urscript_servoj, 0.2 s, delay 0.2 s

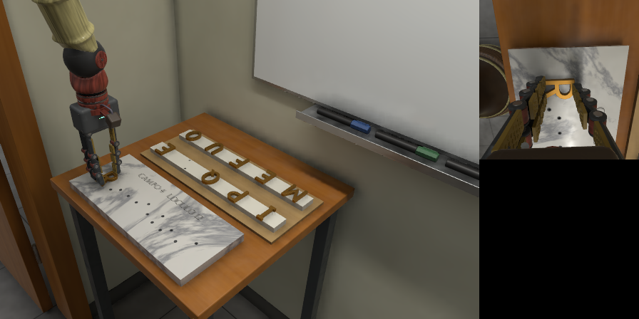R joints -8 43 23 94 -1 20 -67, 581 79 49, -1 -1 -100, 97 -25 0, 38. Torso joints 318. Camera 16 -576 633, 73 38 -56, 48 -88 2
servoj([-0.1424, 0.7551, 0.3966, 1.6456, -0.0106, 0.3457, -1.1617])
rq_move(181)
set_torso([0.318])

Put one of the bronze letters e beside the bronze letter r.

servoj([-0.1276, 0.7321, 0.3645, 1.6246, -0.0115, 0.4248, -1.1762])
rq_move(135)
